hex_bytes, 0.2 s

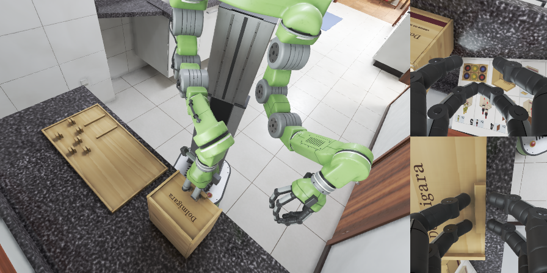R 76 639 308, -2 100 -1, 65 2 76, 18, tips 18 -16 146, 18 18 146, -18 17 146, -18 -16 146. L 323 619 231, -41 88 -23, 82 24 -52, 33, tips 18 23 147, 18 -26 147, -18 -5 147, -18 4 146. Base. Camera 874, 12 77 63, 99 -15 0

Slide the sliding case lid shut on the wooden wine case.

8B77F97388008008009A380076980780089980380089A804800761806800800800800800800BB8800800800800800800800800800800800800800800800
